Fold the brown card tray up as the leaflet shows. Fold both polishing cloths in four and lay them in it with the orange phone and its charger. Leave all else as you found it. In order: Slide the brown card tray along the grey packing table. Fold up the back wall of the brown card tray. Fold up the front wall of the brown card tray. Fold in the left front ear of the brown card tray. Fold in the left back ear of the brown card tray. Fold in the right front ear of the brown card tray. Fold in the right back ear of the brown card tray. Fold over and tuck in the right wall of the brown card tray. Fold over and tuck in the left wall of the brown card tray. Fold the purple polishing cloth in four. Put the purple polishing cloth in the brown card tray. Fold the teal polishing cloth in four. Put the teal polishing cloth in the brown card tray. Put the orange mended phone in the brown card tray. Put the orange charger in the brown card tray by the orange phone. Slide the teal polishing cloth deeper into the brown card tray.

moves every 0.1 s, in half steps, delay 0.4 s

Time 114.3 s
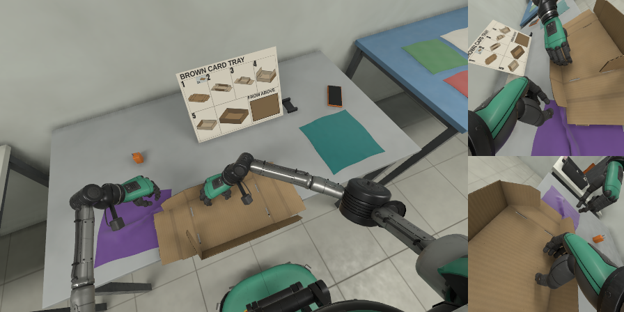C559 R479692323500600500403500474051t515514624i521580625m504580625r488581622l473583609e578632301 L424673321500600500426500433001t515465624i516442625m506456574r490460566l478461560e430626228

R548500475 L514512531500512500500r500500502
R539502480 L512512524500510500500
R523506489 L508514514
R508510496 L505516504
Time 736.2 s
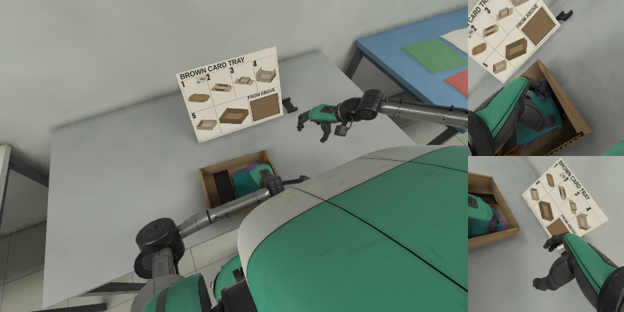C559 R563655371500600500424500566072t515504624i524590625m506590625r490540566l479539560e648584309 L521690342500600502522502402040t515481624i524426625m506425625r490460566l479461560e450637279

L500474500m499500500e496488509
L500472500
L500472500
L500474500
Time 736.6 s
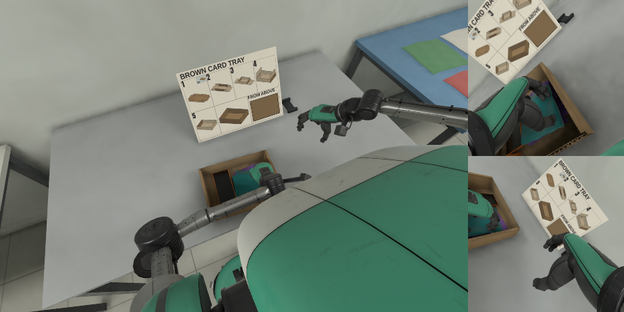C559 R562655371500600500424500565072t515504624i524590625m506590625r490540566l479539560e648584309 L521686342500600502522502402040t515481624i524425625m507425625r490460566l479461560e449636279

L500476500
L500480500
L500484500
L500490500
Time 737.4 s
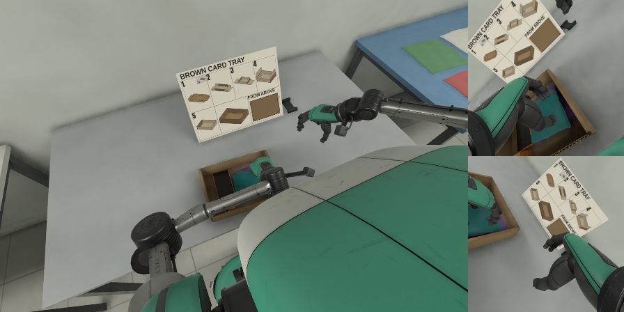C559 R562655371500600500424500566072t515504624i524590625m506590625r490540566l479539560e648584309 L521677342500600501522501402040t515481624i524425625m506425625r490460566l479461560e449633282

L496478498500504500500t500508500i499492500m500492500
L490458498500506500500
L486448498499506502500
L486446498497506501500e483474510
L488446497498508499500
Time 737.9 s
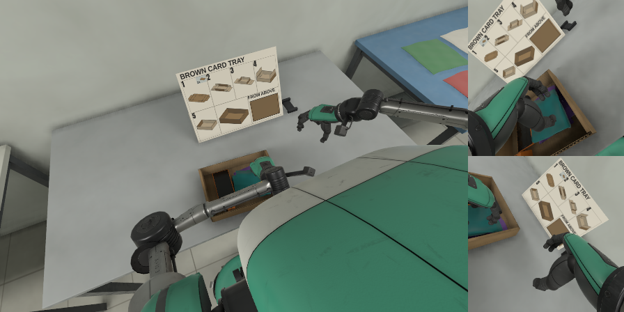C559 R563655371500600500424500565072t515504624i524590625m506590625r490540566l479539560e648584309 L521674342500600502520502402050t515485624i523420625m506420625r490460566l479461560e448633282

L484448497498506499500t500502500i500498500m500498500
L461464489498506499500t500508500i500493500m500493500
L436482480t500513500i500488500m500488500
L419494475500504500500t500516500i500485500m500484500
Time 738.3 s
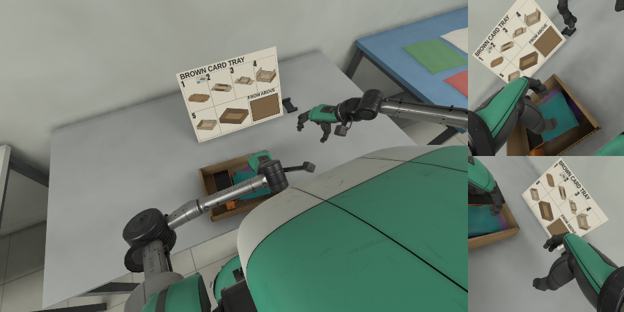C559 R562655371500600500424500566072t515504624i524590625m506590625r490540566l479539560e648584309 L518665342500600501516501401056t515488624i523418625m506418625r490460566l479461560e444628283

L417494474500504500500t500517499i500484500m500483500e430480440
L417494474500504500500e432474437
L419494475499504502500
L419496475497504501500i500498500
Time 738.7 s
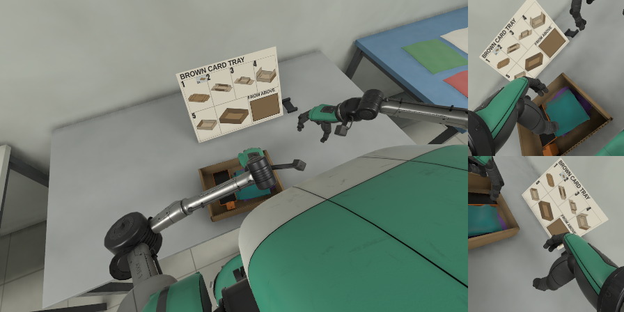C559 R563655371500600500424500565072t515504624i524590625m506590625r490540566l479539560e648584309 L507660338500600501513501401080t515501625i523406625m506406626r490460566l479461560e434626276

L419496475498504499500
L419494475500504500500
L419494475500504500500
L419494475500504500500
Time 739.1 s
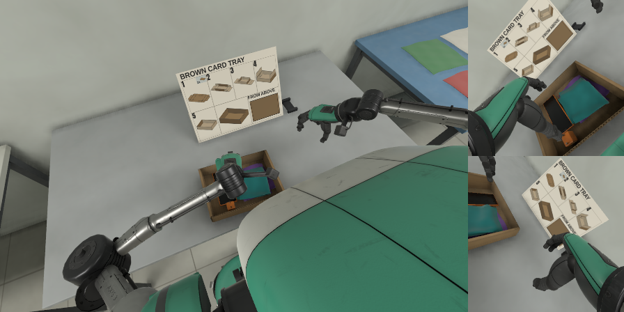C559 R563655371500600500424500566072t515504624i524590625m506590625r490540566l479539560e648584309 L491659333500600500510500400096t515512623i523395624m506394626r490460566l479461560e421621263

L419494475498504499500
L419494475498504499500
L419494475500504500500
L419494475500504500500
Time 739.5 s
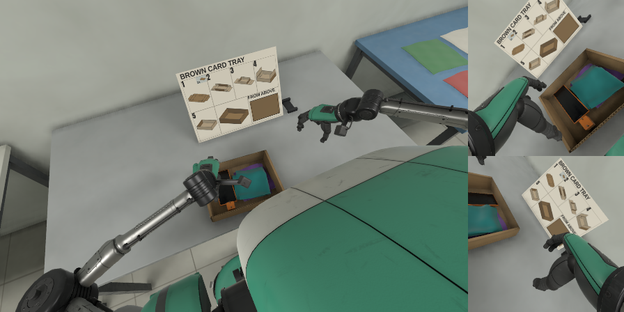C559 R562655371500600500424500566072t515504624i524590625m506590625r490540566l479539560e648584309 L474657328500600500507500400096t515512623i523394624m506394626r490460566l479461560e412614246

L420496473500504500500
L419494475500504500500
L419494475500504500500
L418494477500504500500
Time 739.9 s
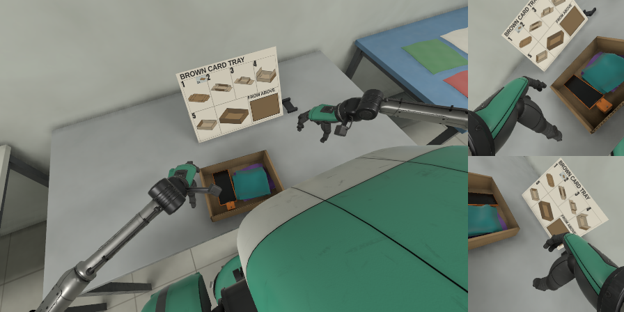C559 R562655371500600500424500566072t515504624i524590625m506590625r490540566l479539560e648584309 L458656323500600500504500400096t515512623i523394624m506394626r490460566l479461560e409604229

L419494475500504500500
L417496474500504500500
L423496476498504499500
L452496485
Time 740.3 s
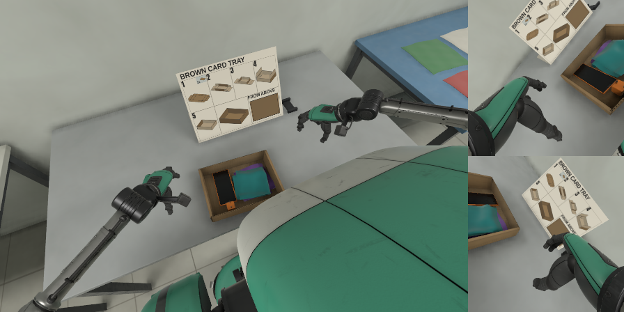C559 R562655371500600500424500566072t515504624i524590625m506590625r490540566l479539560e648584309 L441655318500600500500500400096t515512623i523394624m506394626r490460566l479461560e409595216

L481498494
hold
hold
hold
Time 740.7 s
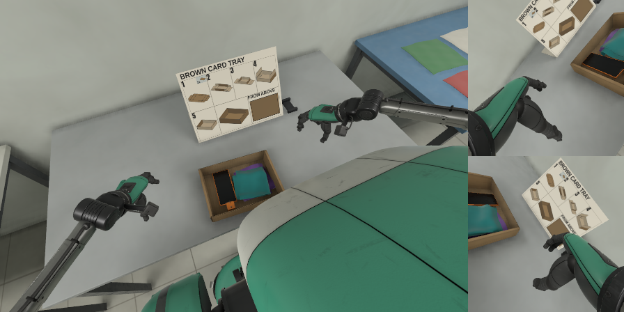C559 R562655371500600500424500566072t515504624i524590625m506590625r490540566l479539560e648584309 L427654314500600500498500400096t515512623i523394624m506394626r490460566l479461560e411588208

hold
hold
hold
hold
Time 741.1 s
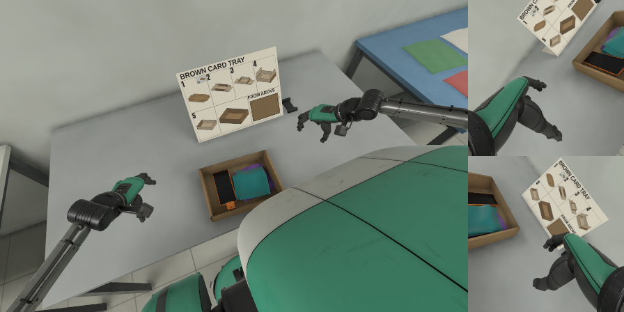C559 R563655371500600500424500566072t515504624i524590625m506590625r490540566l479539560e648584309 L426654314500600500498500400096t515512623i523394624m506394626r490460566l479461560e411588208

hold
hold
hold
hold
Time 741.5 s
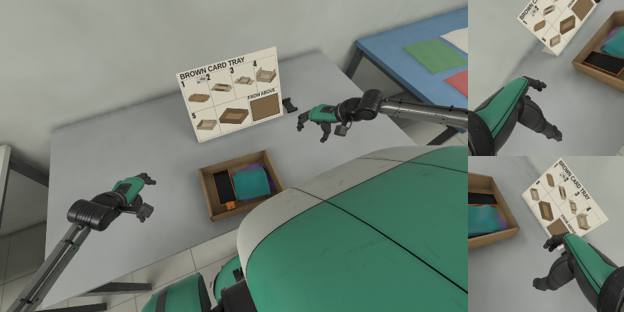C559 R562655371500600500424500566072t515504624i524590625m506590625r490540566l479539560e648584309 L426654314500600500498500400096t515512623i523394624m506394626r490460566l479461560e411588208

hold
hold
hold
hold
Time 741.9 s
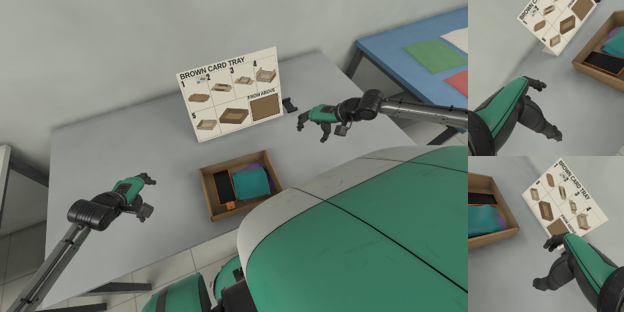C559 R562655371500600500424500566072t515504624i524590625m506590625r490540566l479539560e648584309 L426654314500600500498500400096t515512623i523394624m506394626r490460566l479461560e411588208

done
